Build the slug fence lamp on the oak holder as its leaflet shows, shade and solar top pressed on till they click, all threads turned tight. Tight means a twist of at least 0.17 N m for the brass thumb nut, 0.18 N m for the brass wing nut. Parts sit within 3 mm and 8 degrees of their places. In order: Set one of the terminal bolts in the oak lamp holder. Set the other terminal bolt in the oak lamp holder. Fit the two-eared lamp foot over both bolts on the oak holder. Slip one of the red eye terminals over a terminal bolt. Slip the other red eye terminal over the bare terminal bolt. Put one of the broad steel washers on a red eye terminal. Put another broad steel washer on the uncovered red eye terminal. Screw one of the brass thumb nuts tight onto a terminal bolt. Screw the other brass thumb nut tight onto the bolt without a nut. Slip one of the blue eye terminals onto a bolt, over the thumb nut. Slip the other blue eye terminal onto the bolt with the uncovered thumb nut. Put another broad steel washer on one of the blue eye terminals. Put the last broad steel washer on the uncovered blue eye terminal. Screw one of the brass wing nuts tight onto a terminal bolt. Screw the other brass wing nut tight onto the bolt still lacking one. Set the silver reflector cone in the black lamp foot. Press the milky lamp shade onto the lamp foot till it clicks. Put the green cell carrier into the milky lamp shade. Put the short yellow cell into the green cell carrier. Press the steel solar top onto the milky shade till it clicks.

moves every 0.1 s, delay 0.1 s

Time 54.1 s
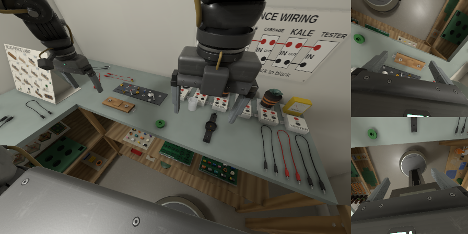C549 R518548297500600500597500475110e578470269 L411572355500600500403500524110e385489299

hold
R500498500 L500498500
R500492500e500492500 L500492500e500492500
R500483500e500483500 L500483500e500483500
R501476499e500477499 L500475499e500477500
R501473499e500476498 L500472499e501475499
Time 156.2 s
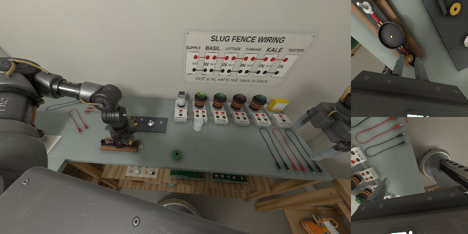C549 R612587302500600500482500402110e644505251 L441640331500600500568500574027e387545331

L500504500500437500500e501501501
L500509500500436500500e502503502
L500507500500436500500e501504501
L500503500500440500473e499502500
L500500500500461500500
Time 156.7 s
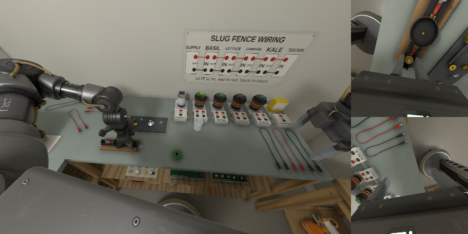C549 R612587302500600500482500402110e644505251 L441643331500600500465500594027e387547331

hold
L500500500500497500500
hold
hold
L500500500500525500500
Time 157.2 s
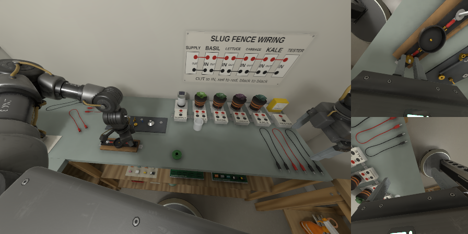C549 R612588302500600500482500402110e644505251 L441643331500600500452500588021e387547331

L500500500500550500500
L500500500500562500500e500500500
L500500500500564500500
L500500500500564500500e502497501
L500501500500564500500
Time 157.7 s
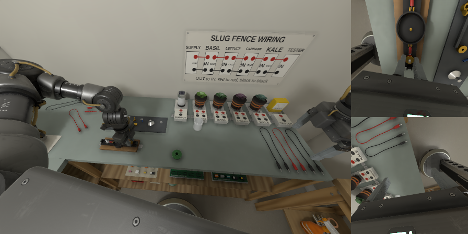C549 R612587302500600500482500402110e644505251 L441643331500600500548500588021e387547331

L500501500501563500500
L500500501501561500500
L500500501500547500500e499498500
L500500501500532500500
L500500501501524500500
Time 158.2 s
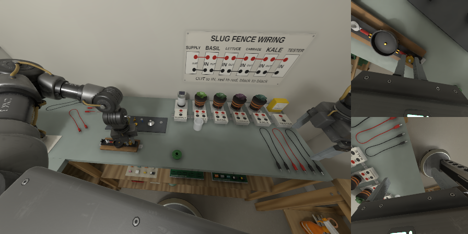C549 R612587302500600500482500402110e644505251 L441643331500600500598500518021e387547331

L500500501501522500500
L500500501500521500500
L500500501500523500500
L500500501501537500500
L500500501501553500500e500498500
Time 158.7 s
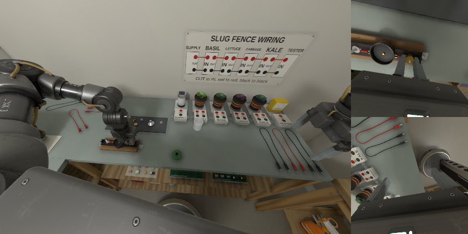C549 R612587302500600500482500402110e644505251 L441643331500600500596500472021e387547331

L500500501500561500500
L500500501500563500500
L501500501500564500500e499500500
L501500501501564499500
L501500501500563499500e501498500
